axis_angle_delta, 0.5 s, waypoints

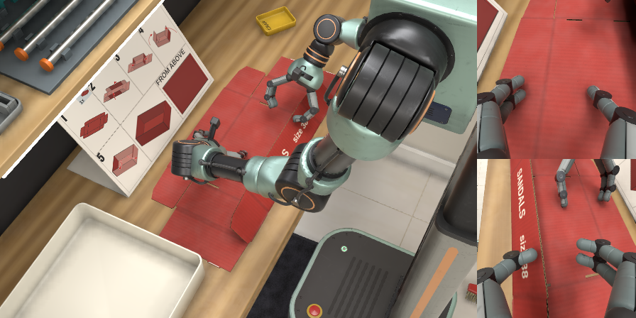R 363 -97 63, 22 64 -74, 98 -15 16, 52, tips 0 -35 132, 12 34 134, -12 34 134. L 467 32 22, 8 -69 -72, -100 -4 -7, 92, tips 0 55 146, 12 -54 146, -12 -54 147. Base. Camera -25 732 1202, 31 -48 -82, -88 -47 -5

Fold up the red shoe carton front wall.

right position: 1.2 0.1 -1.2; rotation: -0.10 -0.95 0.31 0.1; gripper: 3.9; thumb: 0.0 0.4 0.0; index: 0.0 0.0 0.0; middle: 0.0 0.0 0.0
left position: -0.6 0.1 -1.2; rotation: 0.69 0.72 0.06 0.9; gripper: 10.1; thumb: 0.0 0.5 0.0; index: 0.0 0.1 0.0; middle: 0.0 -0.4 0.0
base: 0.0 0.0 0.0
